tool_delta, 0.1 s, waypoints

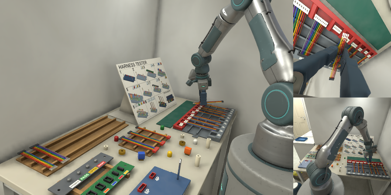R 340 391 1181, 23 96 15, 10 -18 98, 14. Base. Camera 466, 3 31 95, 100 -8 0

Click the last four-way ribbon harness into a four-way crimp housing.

R449569531504491527495 B500500500
